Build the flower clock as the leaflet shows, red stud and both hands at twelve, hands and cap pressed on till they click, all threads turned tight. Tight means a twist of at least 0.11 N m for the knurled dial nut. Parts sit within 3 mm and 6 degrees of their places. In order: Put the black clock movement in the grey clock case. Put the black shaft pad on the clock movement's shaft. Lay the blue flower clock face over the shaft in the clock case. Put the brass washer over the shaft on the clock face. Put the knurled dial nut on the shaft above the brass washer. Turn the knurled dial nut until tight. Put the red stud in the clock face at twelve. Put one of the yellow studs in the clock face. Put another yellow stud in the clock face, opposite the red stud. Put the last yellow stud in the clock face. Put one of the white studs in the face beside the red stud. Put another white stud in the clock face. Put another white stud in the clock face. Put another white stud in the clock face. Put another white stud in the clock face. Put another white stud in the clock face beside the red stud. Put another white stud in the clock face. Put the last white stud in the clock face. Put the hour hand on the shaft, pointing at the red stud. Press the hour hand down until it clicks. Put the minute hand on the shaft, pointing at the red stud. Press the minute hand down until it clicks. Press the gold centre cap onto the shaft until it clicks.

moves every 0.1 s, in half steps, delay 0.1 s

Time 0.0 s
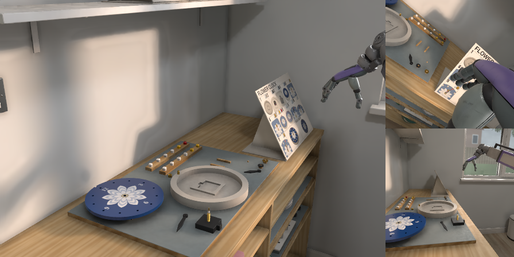C520 R626590571500600500417500555093t515490622i521603619m504605623r487605619l472601598e650549536

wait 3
Re500498500
Re500498500
Re501496498
R499502497e499496494
Re499496497
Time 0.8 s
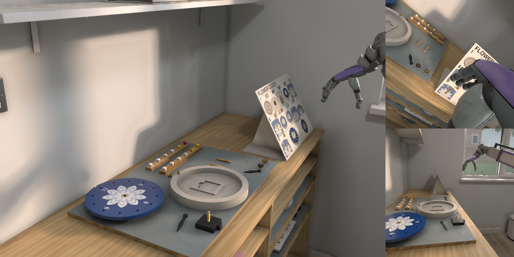C520 R627590571500600500417500555093t515490622i521603619m504605623r487605619l472601598e650549536

Re499496497
Re499494497
Re499494497
Re499492497
Re499492497
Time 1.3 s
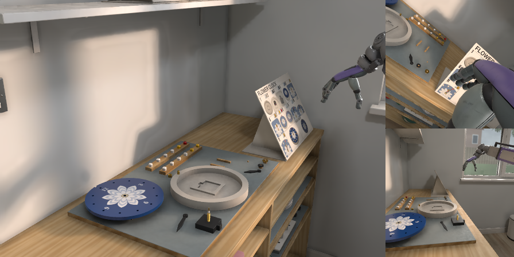C520 R627590571500600500417500555093t515490622i521603619m504605623r487605619l472601598e650547535

Re499492497
Re499492497
Re501494498
R500498500e498494499
Re498492499
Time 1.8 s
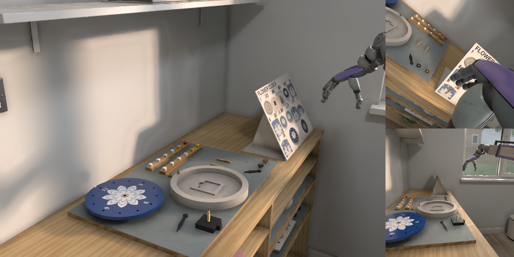C520 R627590571500600500417500555093t515490622i521603619m504605623r487605619l472601598e650546535

R498496499e498492499
Re498494499
Re501496498
hold
hold
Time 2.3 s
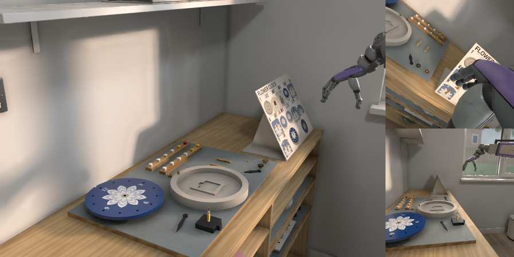C520 R626590571500600500417500555093t515490622i521603619m504605623r487605619l472601598e650544534

hold
hold
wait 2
Rr500497501
Ri501500500m501500500r500478503l501490505
Ri502500500m502500500r501450493l503466506
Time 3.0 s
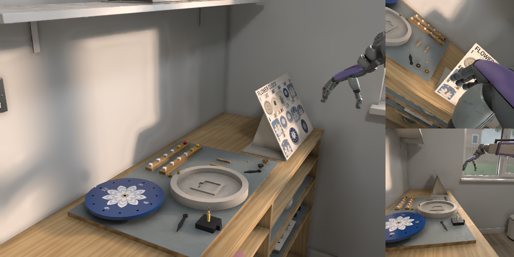C520 R626590571500600500417500555093t515490622i521603619m504605623r487605620l472601598e650544534

Ri502500500r503435467l507442491
Rr503452460l508446473
Rr502479469l506465468
Rr501494485
Rr501497493l502498493
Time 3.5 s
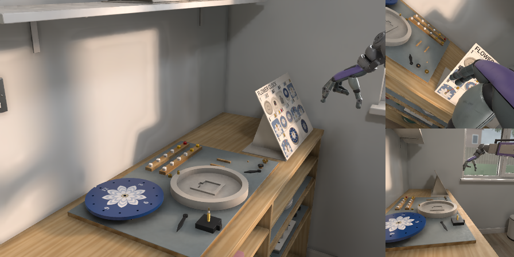C520 R626590571500600500417500555093t515490622i523603619m506605623r490534585l479536581e650544534

R495498497t500503500i500498501m500498500l501499496
R478500493t500506500i500495502m500494500
R458502487500502500500t500509500i500492502m500491500
R435504478500506500500t500510500i500491503m500489500r500500499l501500499
R413508471500508500500t500504500i501500500m500499500
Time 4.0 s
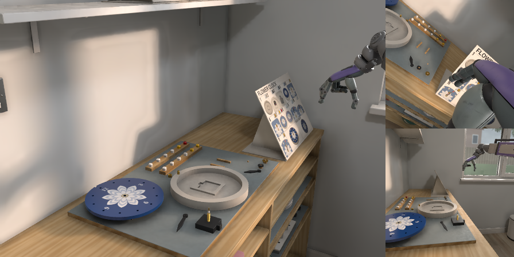C520 R622590570500600500417500556088t515496622i523599621m506600623r491531579l481532571e646544533

R393514465500512500500t500518500i500491502m500490500r500499497l501500498
R383522463500516500500t500501500i500501500m501498500r500500499l501500500
R380526463502518501500t500501500i500497501m500496500
R378532462502520501500t500501500i500496501m500497500
R381538469502522501500t501520498i499487502m500488499r500499497l501500498
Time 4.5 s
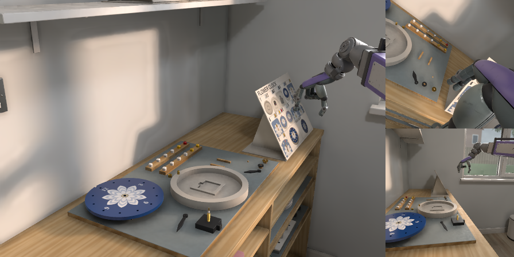C520 R595595562501600500424501565071t515506622i524593622m506591623r491531577l482532570e623548522

R383544473502522501500t500499500i500499500m501500500r500500501l500500501
R386552472501522503500m500504500r500500501
R397558467501520503500
R420564468500518500500l501501500
R444564472500514500500
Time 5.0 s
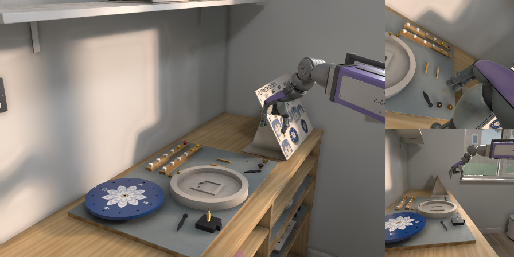C520 R565607554500600500438500579068t515507622i524590623m506590623r492531578l481532571e597558512

R469554482
R482540488
R481522485502498501500
R468508476502492501500
R452502461500478500500
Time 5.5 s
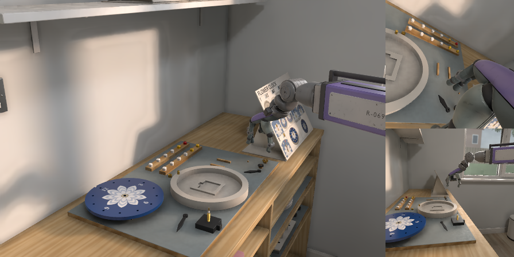C520 R556620549500600500443500582070t515505622i524590623m506590623r492531578l482533570e588568507

R438504445498462499500
R431508423497442501500
R433512410499426502500
R441514398499414502500
R448514394499410502500
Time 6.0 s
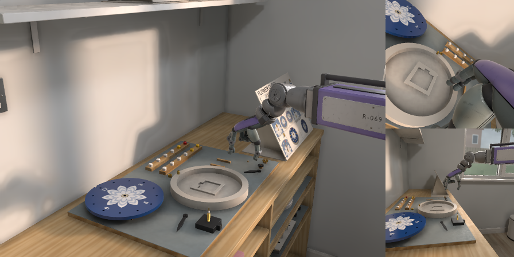C520 R540622533501600501415500553070t515505622i524590623m506590623r492531578l482533570e581570501

R449516396497406501500
R447518402497404501500
R447522414496404502500
R446526419496404502500
R444528425497404501500
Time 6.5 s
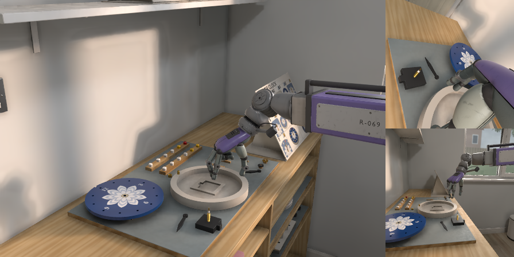C520 R526627507501600502404501474070t515505622i524590623m506590623r492531578l482533570e569574499

R448532430497408501500
R456538440496420499500
R468542455496438499500
R482542473497462501500
R495534489499484502500
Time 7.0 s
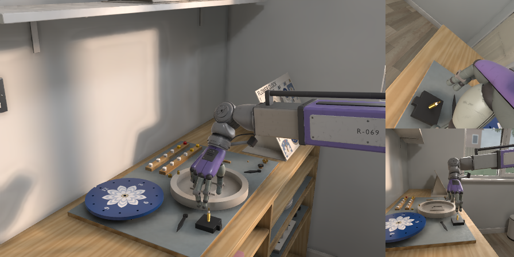C520 R514636490500600501446501416070t515505622i524590623m506590623r492531578l482533570e545582500

R499518497
hold
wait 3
R503498499
R504496501
hold
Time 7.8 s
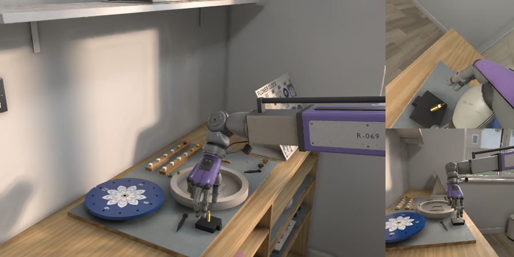C520 R513641489500600500452500412070t515505622i524590623m506590623r492531578l482533570e542586500

hold
hold
R503514499
R503532499500498500500
R503542499
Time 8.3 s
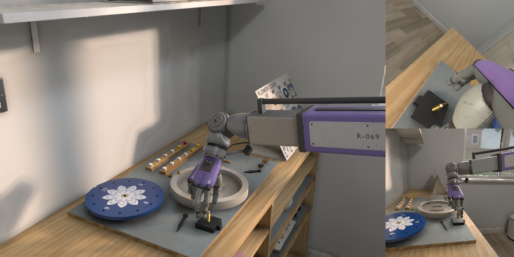C520 R513643489500600500452500412070t515505622i524590623m506590623r492531578l482533570e543587500

R503540499
R503538499
R503530499
R503516499
hold
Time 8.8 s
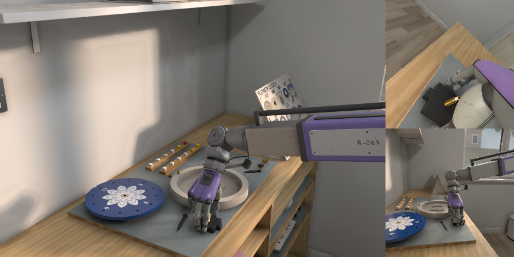C520 R513653489500600500453500412070t515505622i524590623m506590623r492531578l482533570e542596500

hold
R502498501
Rt500503500i500499500m500498500
Rt500506500i500496501m500495500
R500498500i500495500
Ri500495500m500495500
Rm500495500
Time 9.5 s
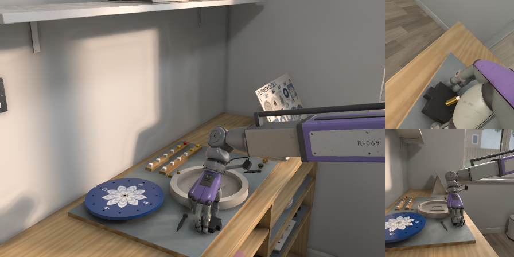C520 R513653489500600500453500412062t515509622i524587623m506586623r492531578l482533570e542596500

Ri500495500m500495500
Rt500502500i500494500m500495500
Rt500503500m500495500
Rt500504500i500495500m500495500
Rt500504499i500498500m500498499r500500499
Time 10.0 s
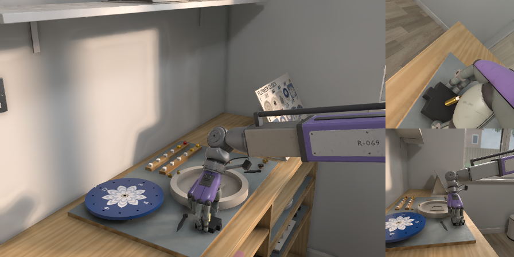C520 R513653489500600500453500412053t515511623i524580623m506580623r492531578l482533570e542596500

Rt500511498i500495500m500495499r500499496l501499498
Rt501519497i499492500m500492498l501499496
Rt501518497i499491499m500490498r500499496l502499496
R502490501t501519497i499489499m500489498r500499496l502499496
R502482501500502500500r500499496l502500496
R502468504500510500500r500499496l501499496
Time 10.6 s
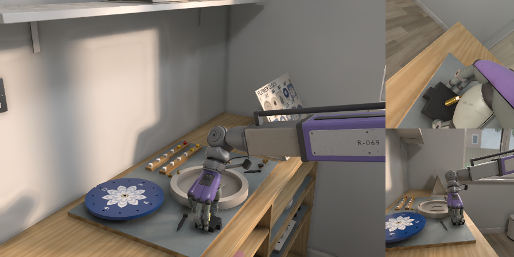C520 R513652489500600500453500412051t515513622i524579623m506579623r492530574l483531565e542596500

R502460511500520500500r500499496l501499496
R504460527500544500500r500499496l500499496
R505468539500568500500r500499496
R507476548500584500500t502520496r500499496
R506480552500594500500r500500496l500501499
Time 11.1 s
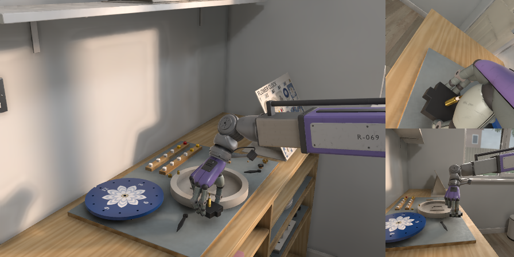C520 R513643495501600500424501435051t515513622i524579623m506579623r492528568l483530559e549588500

R505484554502598501500
R504488555502600501500
R505490554502598501500t501519496r500500497l501500499
R505492554503598502500
R505494554504598501500
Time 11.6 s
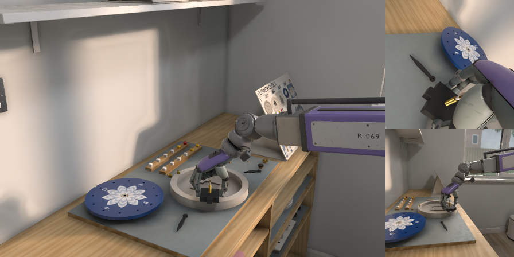C520 R514641509501600499401501517051t516513622i524579623m506579623r492528565l483531557e561585494

R504496555503600499500
R504496555503600499500
R504496555504598501500
R503498557504600501500
R501502556504598498500
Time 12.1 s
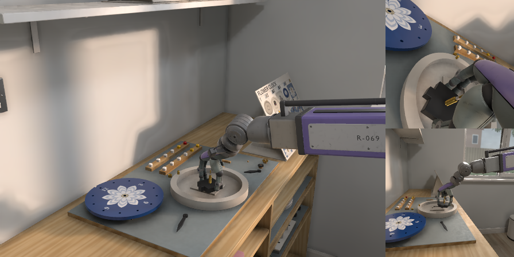C520 R515640523500600499450501587051t516513622i524579623m506579623r492528564l484531556e554585487

R504504555504598498500
R505506554504596498500
R504508548501588498500
R503510543501574498500
R503516531501552498500
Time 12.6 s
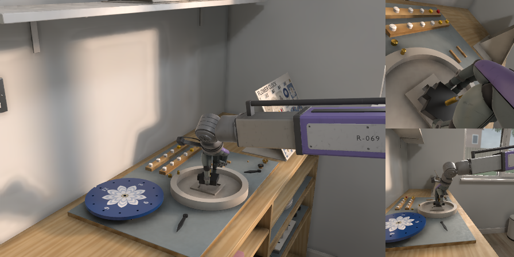C520 R516642536499600499530501595051t516513622i524579623m506579623r492528564l484531556e534586494

R504520519501532498500
R502514508501516498500
hold
R503498499
hold
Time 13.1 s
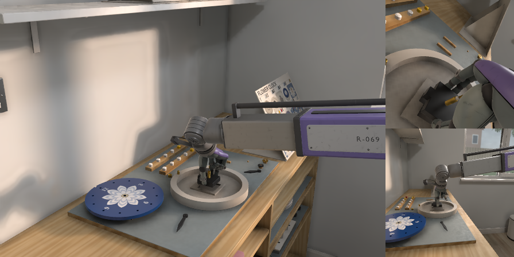C520 R516645540500600500549500587051t516513622i524579623m506579623r492528564l484531556e526590500

hold
hold
R501502498
R502506497500498500500
R502508497
R503508499
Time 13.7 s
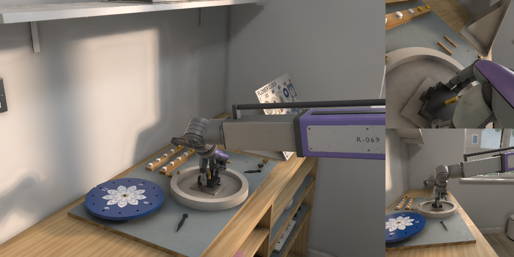C520 R516646539500600500549499587051t516513622i524579623m506579623r492528564l484531556e527591500

R502508501
R502508501
R503506499
R503506499
hold
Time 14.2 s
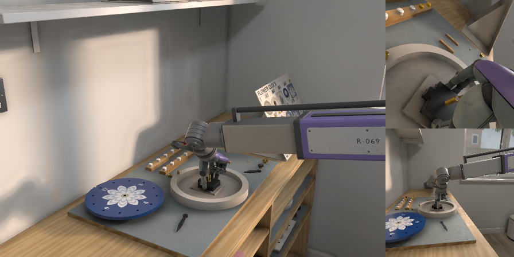C520 R516649539500600500548499587051t516513622i524579623m506579623r492528564l484531556e527593500

R502502501
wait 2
Rt500514497i499492499m500492498
Rt500505500i500497500m500497500r500500499
Rt500499500i500501500m500501500r500501500
Rr499500500
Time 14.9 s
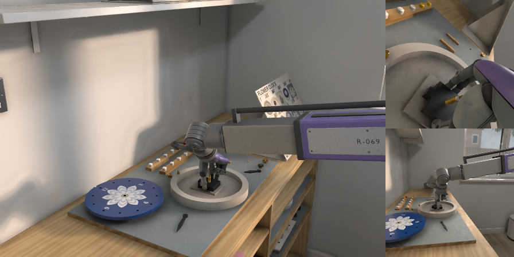C520 R516649540500600500548500587051t516513622i524579623m506579623r492528564l484531556e527593500

Rt500499500m500501500r499500500
Rt500499500i500501500r500500499
Rt500496500i500503500m500503500
Rt500493500i500508500m500507500r500500503l500499503
Rt500490499i500509499m500509499r499501506l499500508
Rt500494500i500506500
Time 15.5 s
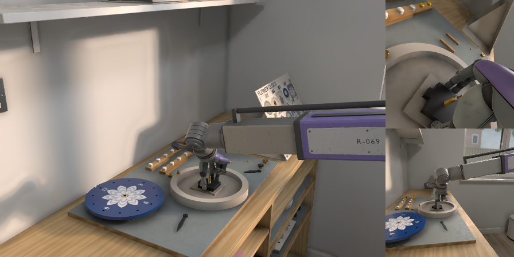C520 R516649540500600500548500587061t516508622i524584623m506584623r492528566l484530557e527594500

Rt500499500i500502500m500503500l499502510
Rt500502500r500501503
Rr500501503
R503488499r500501503
R503474499r500501503l501501502
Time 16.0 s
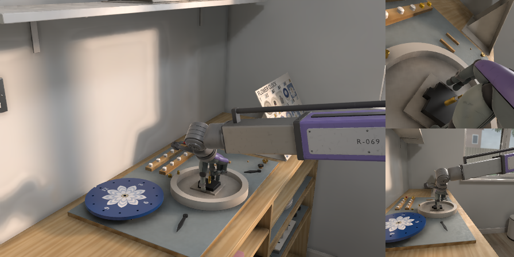C520 R516649540500600500548500587071t515504622i524590623m507590623r492530574l482531568e527594500

R501456498r500501503l501501502
R500442500
R502438501
R502444501l500500501
R503464499
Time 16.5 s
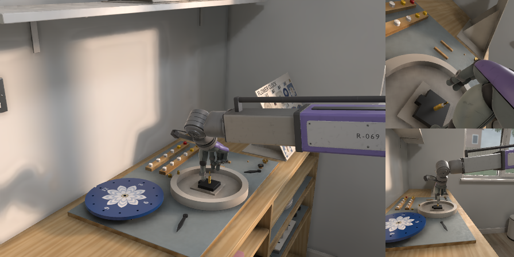C520 R516638540500600500548500587070t515505622i524590623m507590623r492532578l482532570e527584500

hold
hold
hold
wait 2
Rt500499500i499502499m499495499
Rt499494501i496507499m498481496
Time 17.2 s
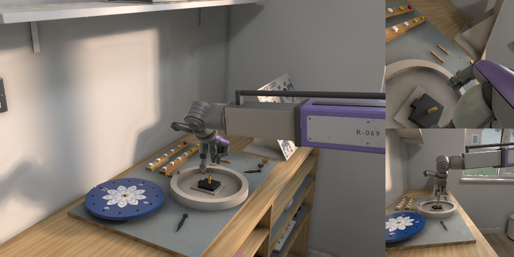C520 R516634539500600500548500587070t515505622i524590623m507590623r492532578l482532570e527580500

Rt500489501i494511497m498464486
Rt500488500i494511497m500456472
Rt500491499i495507497m501469472
Rm502483479
Rm501493489
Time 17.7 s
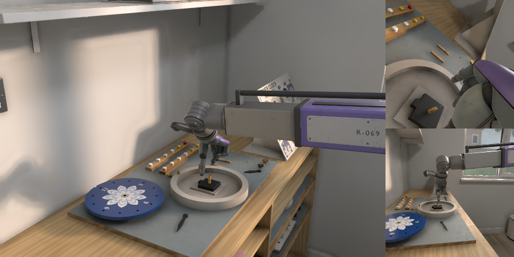C520 R516634539500600500548499587066t515492622i517602619m505543598r492532578l482532570e527580500

hold
R503498502t500502500i500499500
R510498507t500506500i500495501
R517498514t500509500i500493502m500500499
R526498519500498500500t500510500i500491503
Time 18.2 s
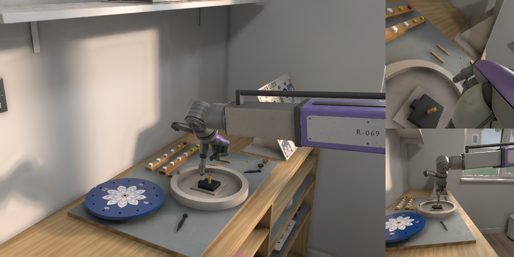C520 R517634540500600500549499587061t515492622i515601619m506536587r492532578l482532570e528580500

R533498527500496500500t500509499i500491501
R542500535500494500500t500511492i500489494
R551500543500492500500t500511487i500489488
R557500548500490500500t501509487i501489485
R562502551500488500500t501509491i501490489
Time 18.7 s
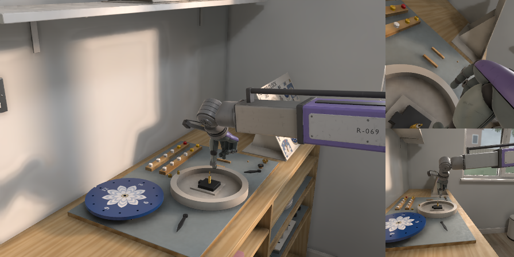C520 R526634548500600500545500589036t515510615i515585616m506536587r492532578l482532570e536581506

R564504555500486500500t501509494i501490494
R566504556502484501500t501510496i501490498
R566504556502482501500t501510498i501495500
R566506553500482500500t501504499i501495500
R566508553500482500500t500503500
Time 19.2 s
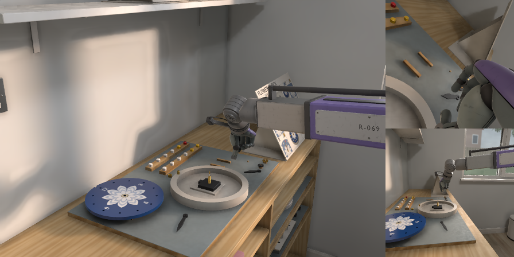C520 R542635562500600500532500595014t517524604i517570605m506536587r492532578l482532570e554581517

R563510554502482501500t500501500
R563512554503482499500t500502500
R561516550503482499500t500500499i500497499r500500499
R556520547500482500500i499500500
R548524539500484500500t500501500
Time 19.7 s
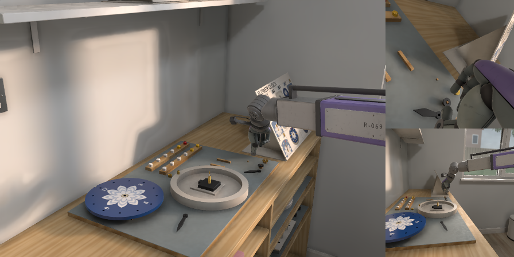C520 R558639576500600500516500599009t517528604i518567605m506536587r492532578l482532570e571584528

R538526530502488501500t500501500
R526530519502492501500
R512526511
R503520502
R501512498
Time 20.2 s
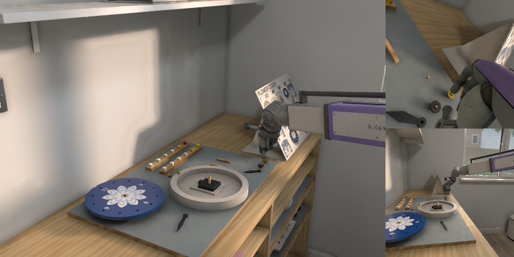C520 R566646583500600500506500600008t517528604i518567605m506536587r492532578l482532570e580590534

hold
hold
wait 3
R499498497
hold
hold
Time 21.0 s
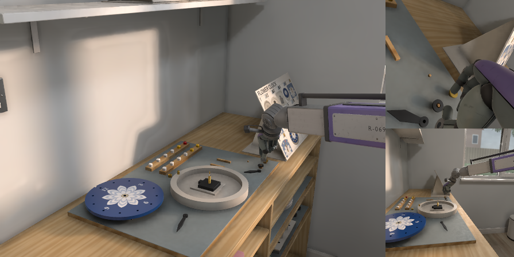C520 R566648583500600500506500600008t517528604i518567605m506536587r492532578l482532570e580592534

hold
R502518501
R502536501500498500500
R502540501
R501536498500500500500
R501522498
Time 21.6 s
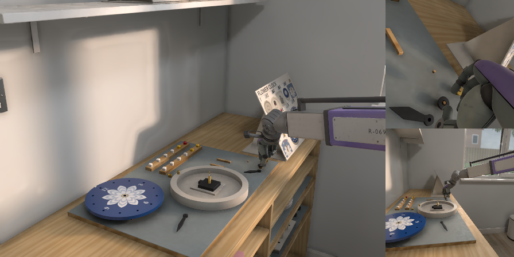C520 R566653583500600500506500600008t517528604i518568605m506536587r492532578l482532570e580597534

hold
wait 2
Rt500503501i500497500
Rt501505500i501495499
hold
Rt500503500i501495499
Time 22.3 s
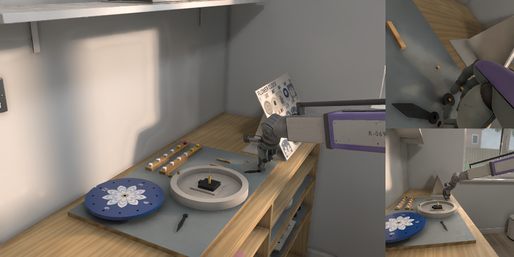C520 R566656583500600500506500600005t517531604i518565605m506536587r492532578l482532570e580599534

Rt500497500i500499500
Rt500500499i500498499m500499498r500499498l501500499
Rt500502498i500498499m500498496r500499496l502499496
Rt500504498i500496498m500498496
Rm500498496r500499496l502499496
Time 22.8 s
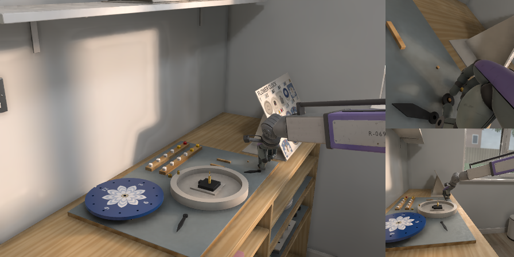C520 R566656583500600500506500600002t518531604i518562604m506535585r492531577l482532569e580599534

Rt500503499i500496499m500498496r500499496l501499496
R501496498m500499496r500499496l501499496
R501490498i501496499m500499496r500499496l501500497
R502486501m500499496r500499496l501500498
R502482501m500499496r500499496l501501498
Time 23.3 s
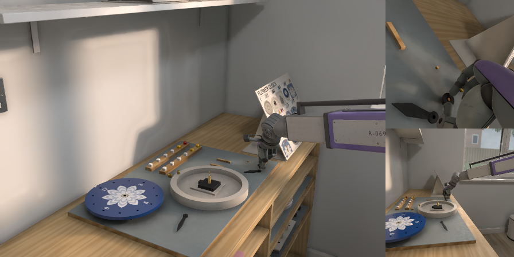C520 R567656583500600500506500600000t518533604i518562605m507533579r492530571l483530562e580598534

R498472499
R498456496i500495497m500500497r500500496l500501499
R486442486
R466434468
R446436452
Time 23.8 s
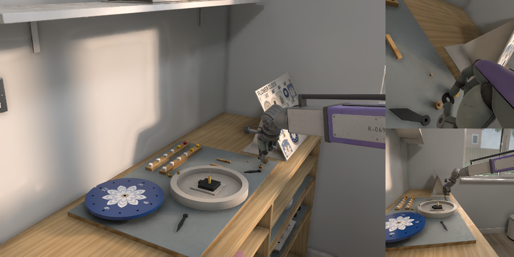C520 R565647582500600500506500600000t518533604i518562605m507532574r492529567l483531559e580591533

R433446438
R424460430m500500499r499500497l501500500
R421470428
R417480426
R417486426
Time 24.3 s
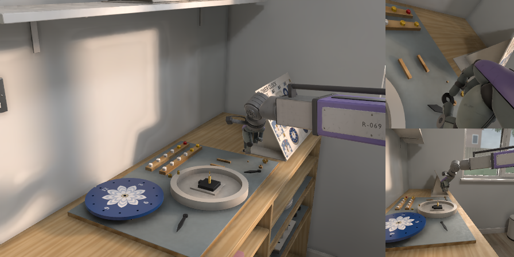C520 R548634566500600500506500600000t518533604i518562605m507532573r492529566l483531558e565580519

R417492426
R416498425
R419506430
R426512434
R445520449
